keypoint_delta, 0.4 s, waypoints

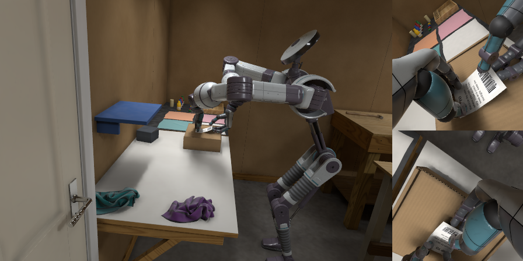R 157 553 1747, -85 52 7, 52 85 -4, 15, tips 20 29 153, 30 65 154, 6 64 154. L 55 564 1751, -1 100 2, -7 1 -100, 31, tips 23 -32 153, 30 -83 154, 6 -84 154. Base. Camera 1509, 2 32 95, 100 -7 0

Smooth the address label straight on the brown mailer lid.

R510498499497496501502503501t500499500i500500500m500500500 L499503499500501496501501505t497502501i500500500m500501500 B500500500
